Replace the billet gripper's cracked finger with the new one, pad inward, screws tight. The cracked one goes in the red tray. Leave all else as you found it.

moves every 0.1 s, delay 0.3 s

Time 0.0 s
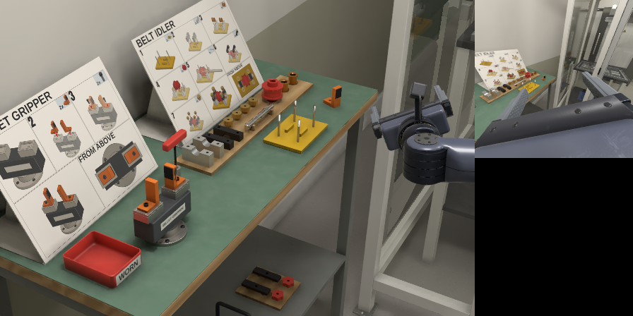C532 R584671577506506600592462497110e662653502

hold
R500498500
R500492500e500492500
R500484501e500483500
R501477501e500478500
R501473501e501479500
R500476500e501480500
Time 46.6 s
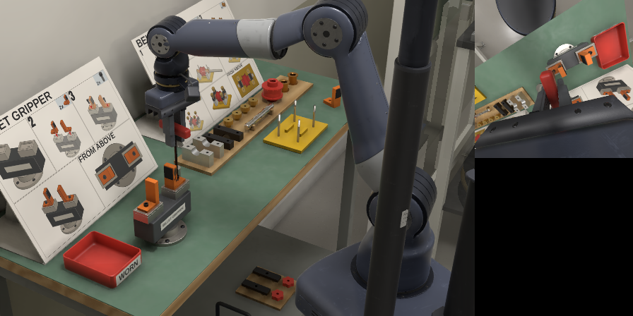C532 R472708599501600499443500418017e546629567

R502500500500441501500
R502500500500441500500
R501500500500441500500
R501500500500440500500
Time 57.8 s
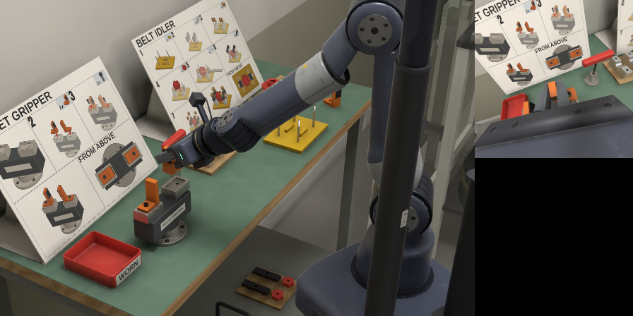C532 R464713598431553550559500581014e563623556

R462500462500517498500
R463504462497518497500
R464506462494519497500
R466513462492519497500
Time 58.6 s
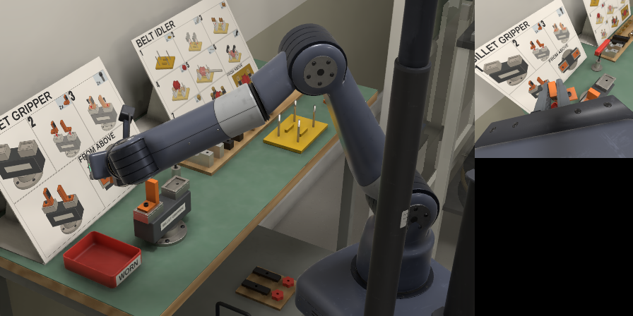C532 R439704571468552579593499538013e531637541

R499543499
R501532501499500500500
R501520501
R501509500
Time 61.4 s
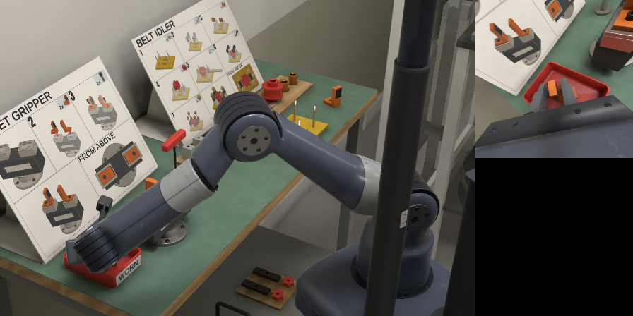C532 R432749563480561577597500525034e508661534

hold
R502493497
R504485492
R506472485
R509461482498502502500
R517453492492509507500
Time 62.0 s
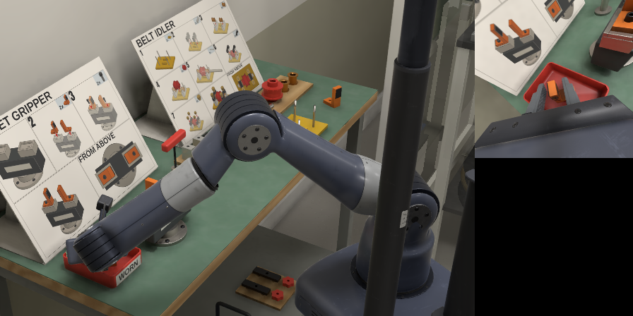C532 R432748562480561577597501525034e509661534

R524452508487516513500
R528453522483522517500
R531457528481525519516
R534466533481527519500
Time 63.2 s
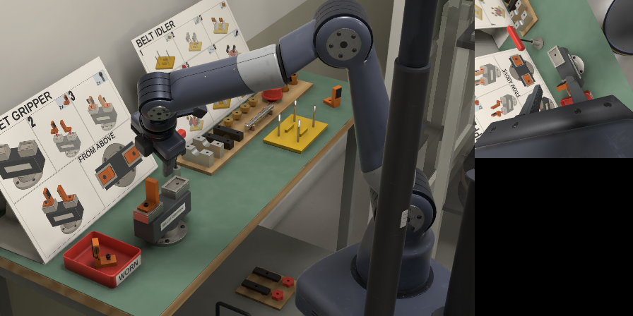C532 R466711585493589544562539432050e549627554

R537500537489535511500
R536500537490536511500
R535499537491536511500
R534499536491536511500
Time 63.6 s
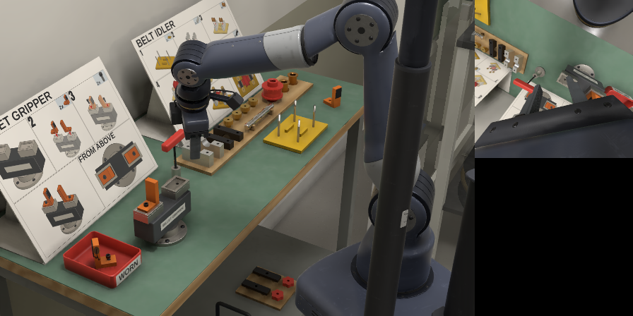C532 R483711602496596529512529405050e559624560

R534499537492536512500
R534500537492536512500
R535500537492537512500
R533499537493536511500
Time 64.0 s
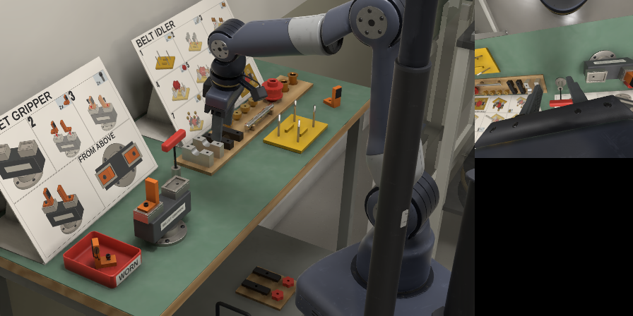C532 R498711618491598517457512410050e566623563

R533499538493536512500
R534499539493536512500
R534499540493536513500
R534499539493535513500
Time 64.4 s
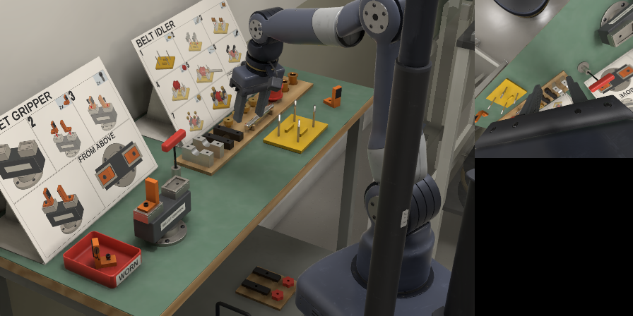C532 R512711634481597512416491446050e571622566

R535499540493535513500
R535498542494535514500
R535499542494535514500
R537499543494534515500
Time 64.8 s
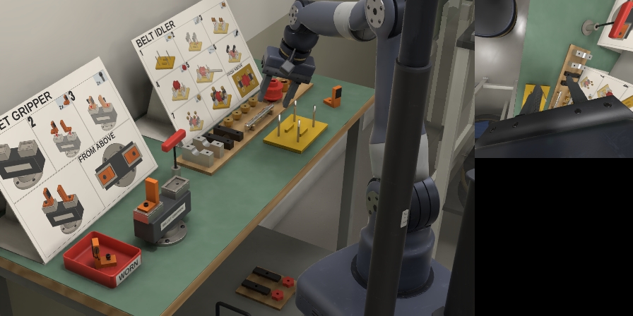C532 R528711654468594515406467506050e575623574

R538499545495534516500
R540498546495534517500
R540498546495534518500
R541498548496533519500
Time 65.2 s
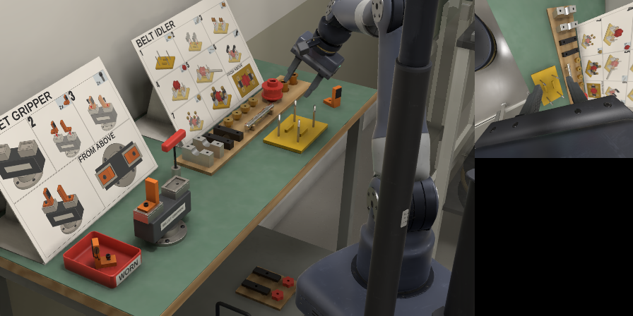C532 R541710670459588524426453548050e578625580

R541498548496532519500
R542498548496530520500
R541499548497529521500
R538504546496528522500
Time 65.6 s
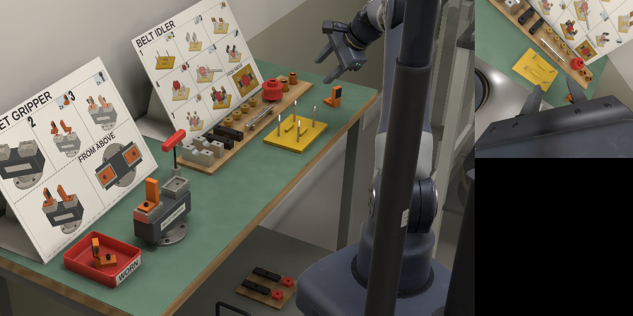C532 R558710691452578540474444579050e584629591

R533512541494528524500
R522528533490526525500
R509542523488523525500
R500547514487520523500
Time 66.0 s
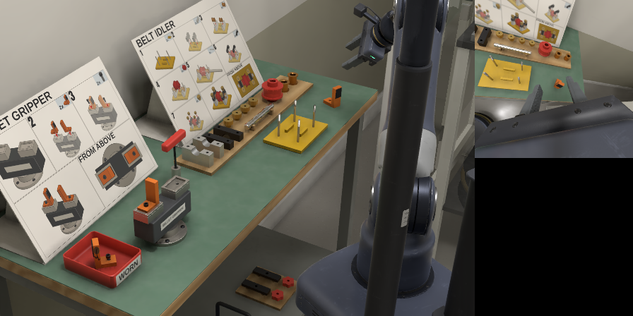C532 R576710712450566556528451583050e591637603

R496545508487516520500
R495533504491510513500
R496520501495506508500
R498508500498503504500
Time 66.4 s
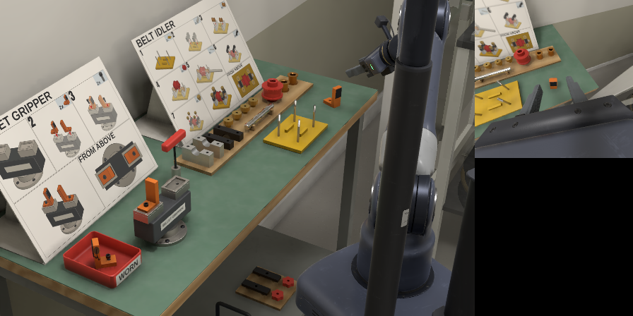C532 R582728724448558563571488570050e597651618

R499503499499501501500
hold
hold
hold
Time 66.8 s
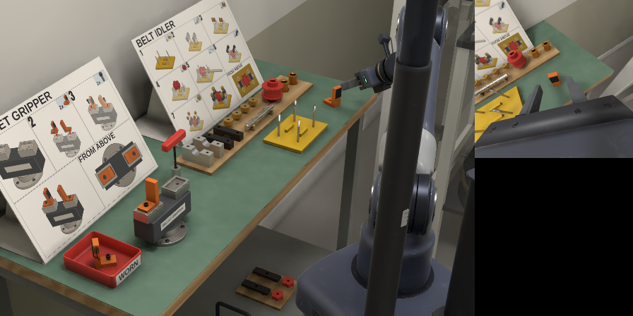C532 R581736725447557563577501564050e597654621

hold
R499499498
R499498497
hold
R500499499
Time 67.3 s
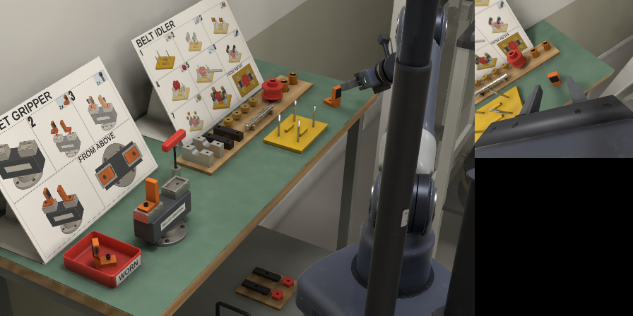C532 R580736725447557563577501564050e597654621

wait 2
R498504502
R495509505
R491515509
R487518513
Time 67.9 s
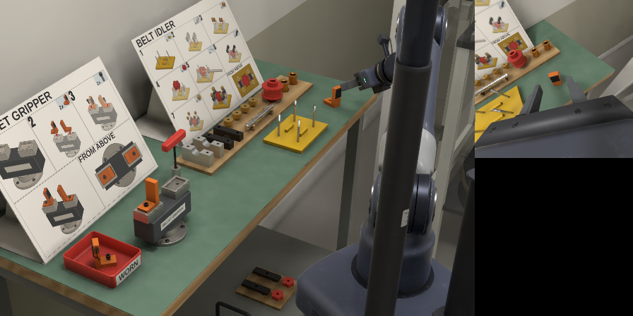C532 R580736724447557563577501564050e597653620

R486518515
R487515514500501499500
R489511511
R493507508
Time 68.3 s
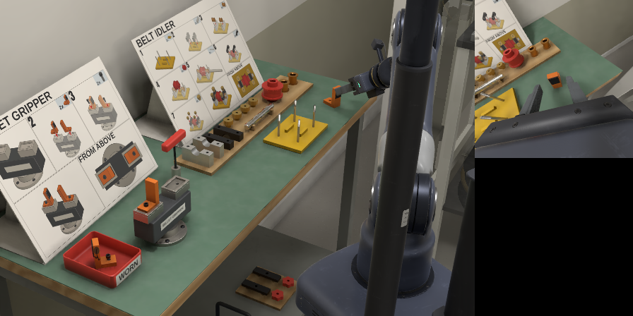C532 R576742728447557563577501564050e595659625

R497504504
hold
hold
R500498499501500500460
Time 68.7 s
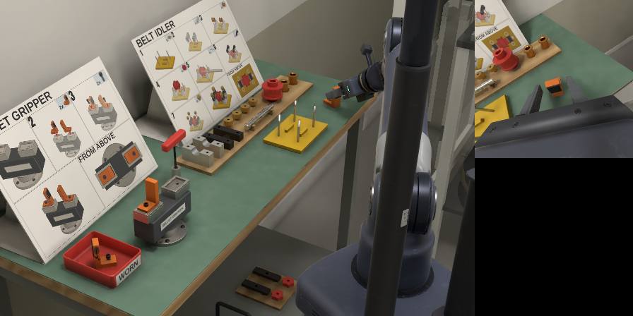C532 R572748734448558563577500564050e593665629

R500499499501500500460
R500499499500500500460
R500499499500500500463
hold
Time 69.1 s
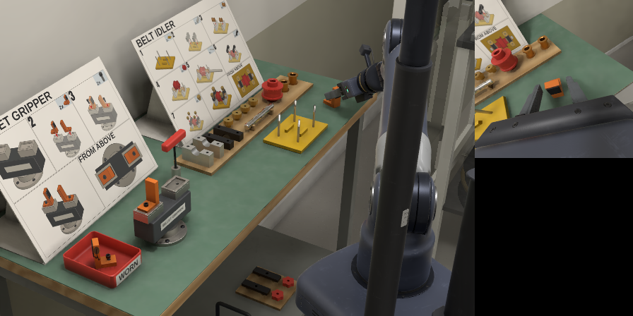C532 R571748734448557563577500564047e593665630

hold
hold
hold
R500492499
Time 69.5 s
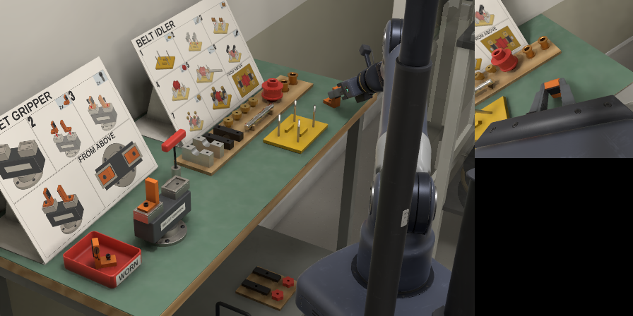C532 R571748734448557563577500564024e593665630

R500483499500499499500
R500470499504494495500
R500458499509488489500
R500449499514482483500
R499446498517478478500
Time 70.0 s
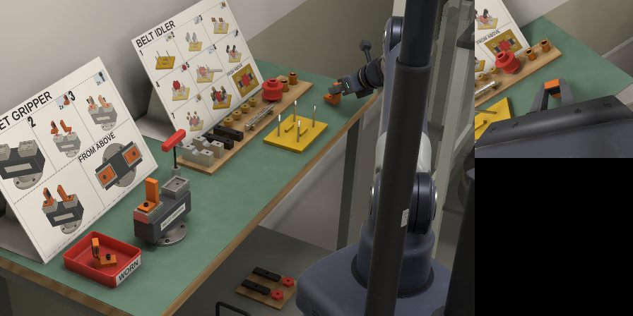C532 R571743734448558563576498565024e593663629

R496450494517476476500
R492455489515475476500
R486464482513474476500
R481472475511474476500
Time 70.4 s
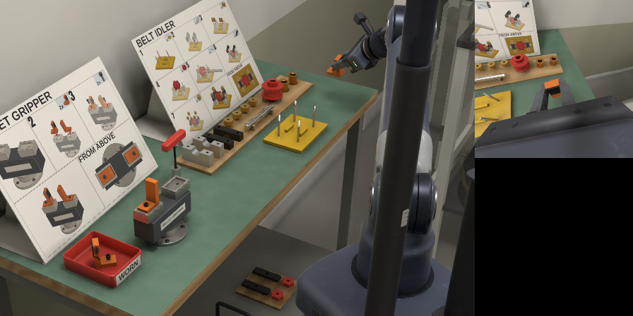C532 R571722734447559561550464579024e592655623

R475481468508473477500
R471488462506471477500
R468496458504470478500
R466499455503469479500
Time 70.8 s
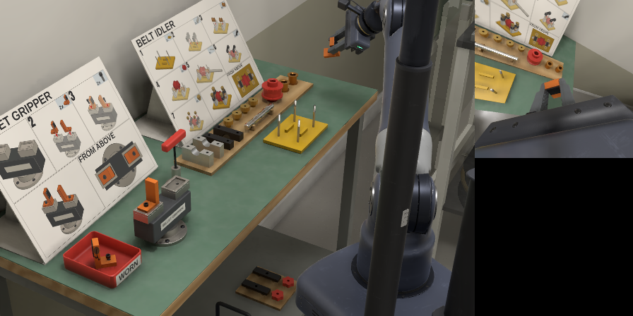C532 R563707723448569550494439579024e587644613

R466501454502469480500
R466501454502468481500
R467501455502467481500
R467500455502466482500
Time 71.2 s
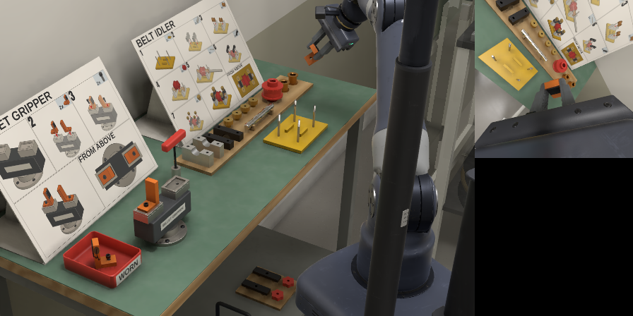C532 R551707707453581534448443563024e582639607

R468500456501466483500
R469500457501467483500
R470500458502466484500
R471499459502466484500
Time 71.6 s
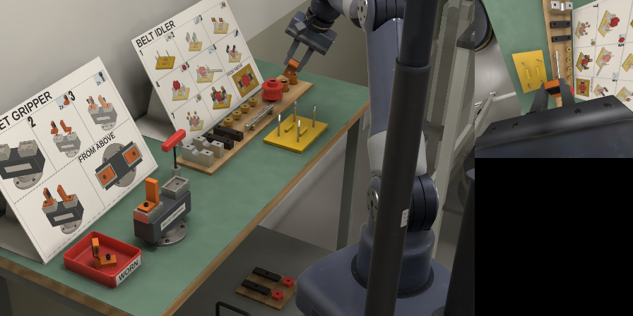C532 R536707688465592516411462525024e574634599

R471500460501466484500
R472500461500466485500
R472499461500465485500
R472498462501466485500
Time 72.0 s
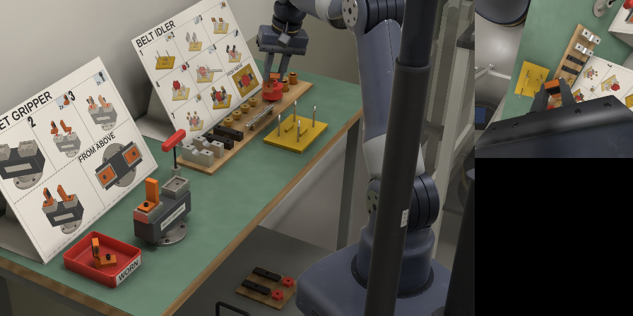C532 R523707670484599506404486475024e566631592

R472498462501465484500
R472498462500465484500
R472499463500466484500
R472499464500466484500
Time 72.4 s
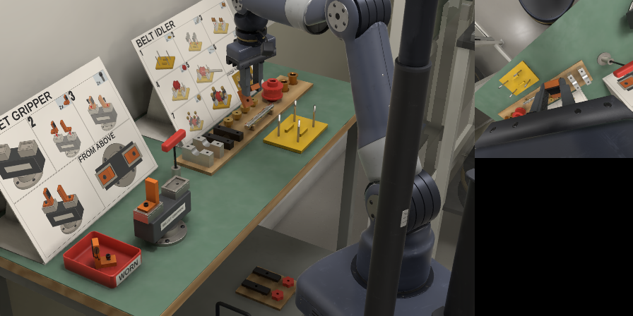C532 R510707651508600505434509426024e556630584

R472498464500467483500
R472497464501467483500
R471497464501467482500
R470497464502468482500
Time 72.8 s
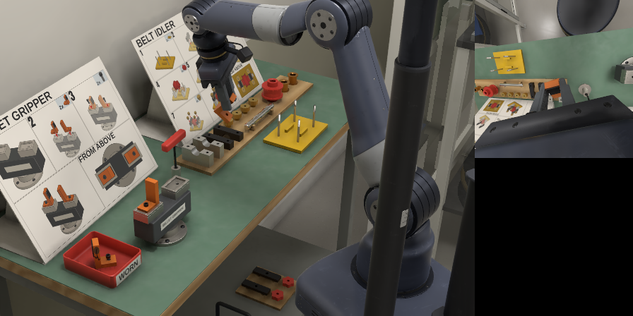C532 R497706635528595515483521404024e547632578

R468497463502468481500
R468496463503469480500
R467496462504470480500
R465497460505471479500
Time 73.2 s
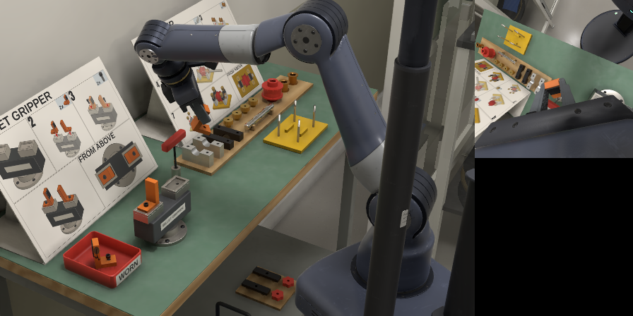C532 R485705621540586533530521407024e538634572

R464500460506473479500
R465505463506476481500
R475520473505483487500
R488533486503491493500
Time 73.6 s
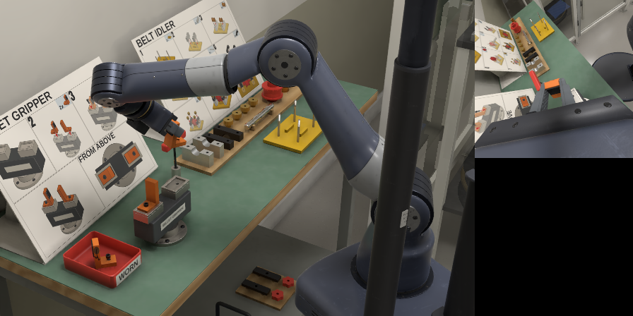C532 R470704604545569557572510432024e526640561

R497531496
R500521499
R502509500
R502503500
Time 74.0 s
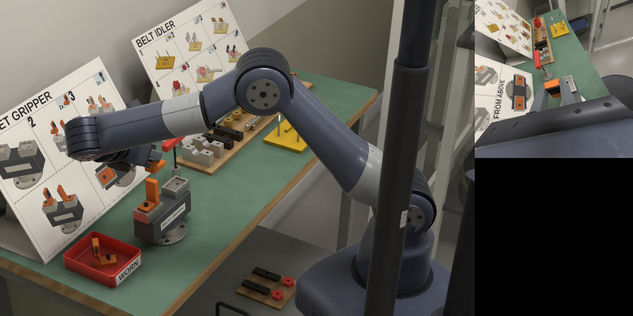C532 R460714594542557571586500449024e515650552

hold
hold
hold
hold
R502499501
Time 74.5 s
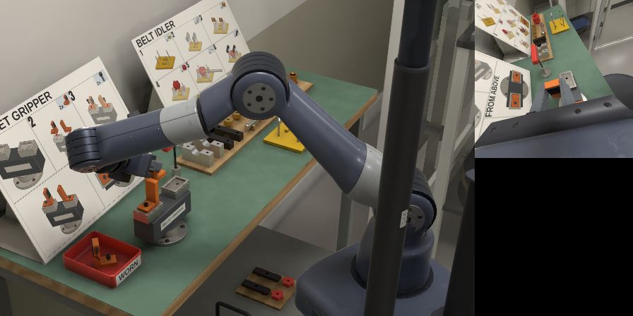C532 R460718594542557570586500449024e513652552

hold
R502499501
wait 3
R506500501498500499500
R512502502496500498500
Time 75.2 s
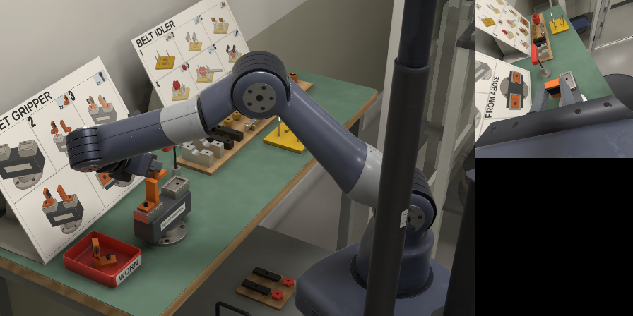C532 R460718594542557570586500449024e514651552

R519503504494500498500
R523504505492500497500
R519505504494500497500
R511507502497500498500
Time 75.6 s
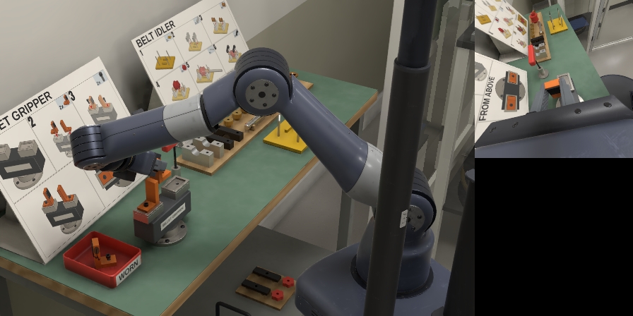C532 R463719595543559568586496449024e515650553

R505507501
R502506501499501500500
R500503503
R500501505500500501500
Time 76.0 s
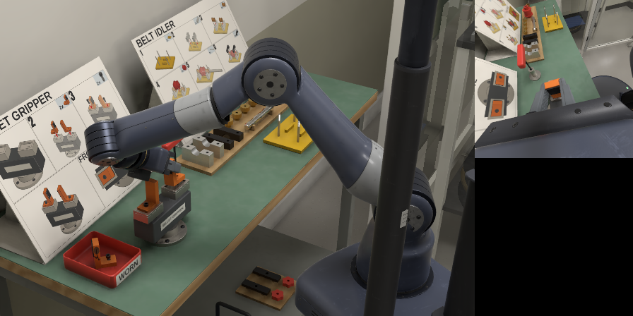C532 R470722597545562564586489450024e518646555

R501501503504500502500
R502501500508500503500
R502502499509499504500
R502502499507500504500
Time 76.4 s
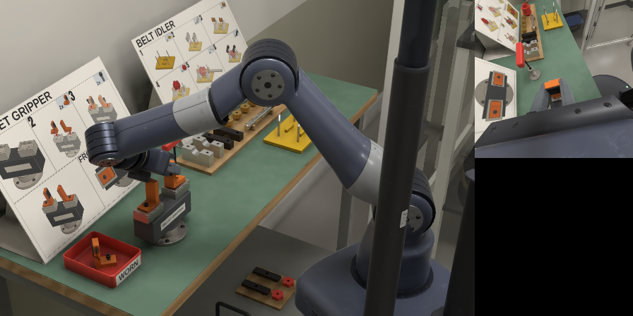C532 R470723597545562564586491449024e518647556

R502502499504500502500
R502502499
hold
hold
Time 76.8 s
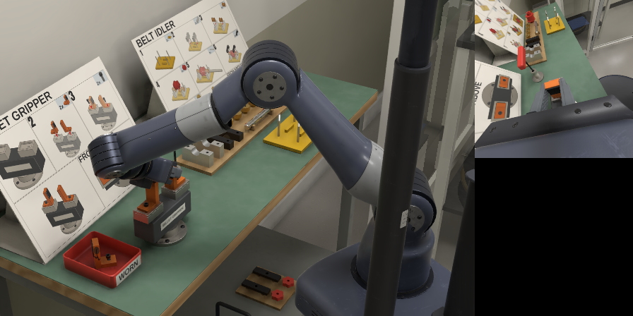C532 R470724596542558570586500449024e518647554

R502500500500500500520
hold
R501500500
hold
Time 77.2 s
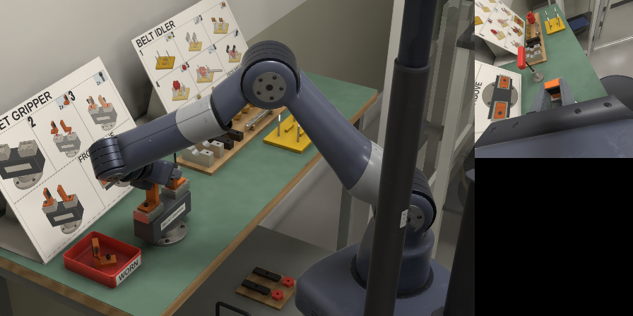C532 R470724596542557571586500449024e518647553

hold
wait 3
R499494497
R497487493
R492476486499500501500
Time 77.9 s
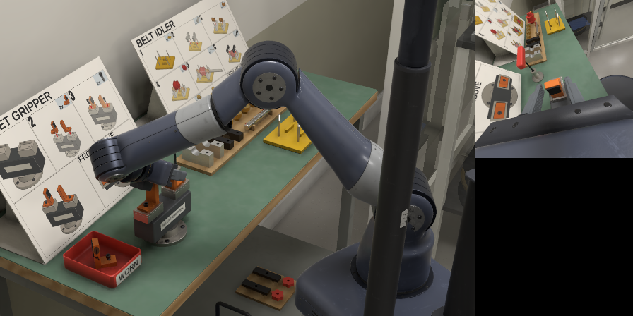C532 R470725596542557571586500449044e518647553

R487469479498502504488
R480473472493506513500
R475482469488511522500
R473492469485515526500
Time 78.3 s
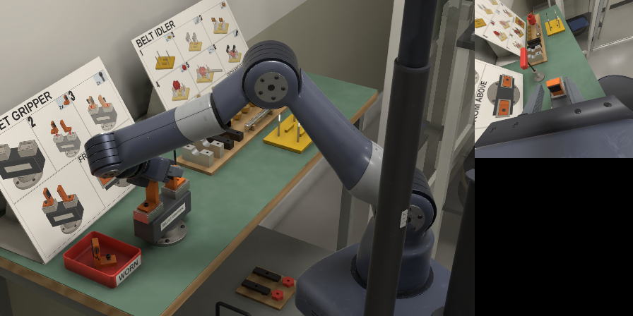C532 R468719593541558570586500449044e519646552

R473499471482518527500
R473501472481520526500
R473502471480521524500
R473506470479523522500
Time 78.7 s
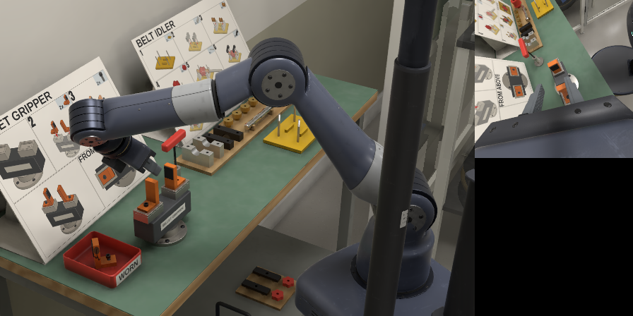C532 R456711578530581551573515433034e521644551

R474513472478523519500
R479529478482519514500
R486544485487514508500
R493550491493508504500
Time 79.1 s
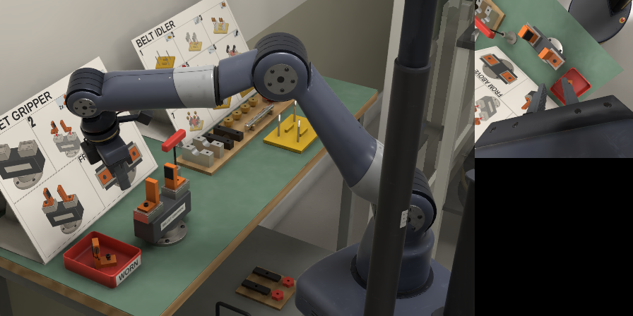C532 R446712567512597522546514413032e522643553

R499546497497503502500
R502534500
R502520501
R501509501
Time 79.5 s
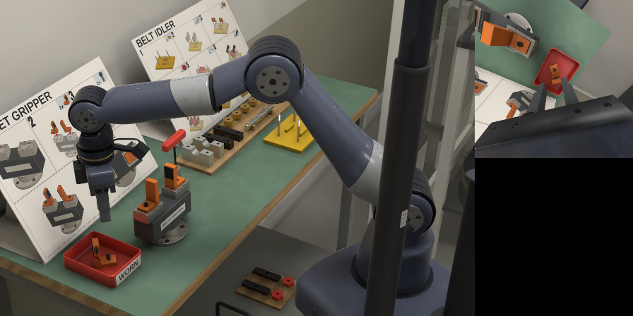C532 R439728560501600501526500403032e519646555

hold
R501499500
hold
hold
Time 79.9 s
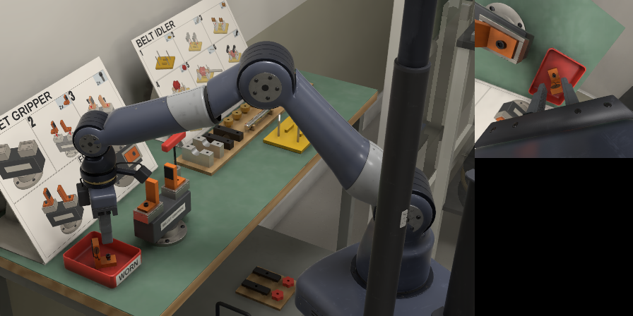C532 R439739560501600500526500403032e517648556

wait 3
R501504500500501501500
R501509500
R501515501
R501519501
R501521500
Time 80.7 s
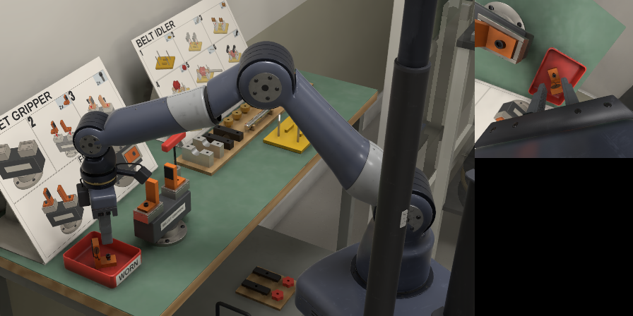C532 R439740560500600500525500403032e517648556

R501519500
R501516500
R501511500
R502505500
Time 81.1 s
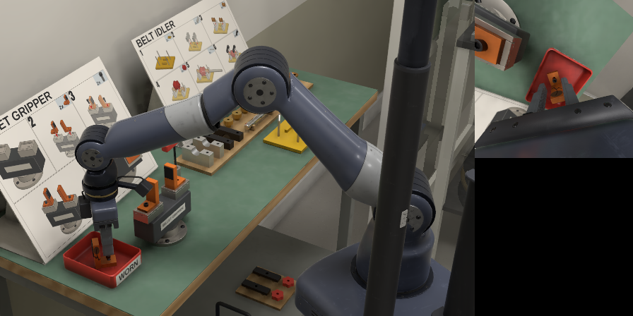C532 R439748560500600500525500403032e514651556

hold
hold
R500499500500500500468
hold
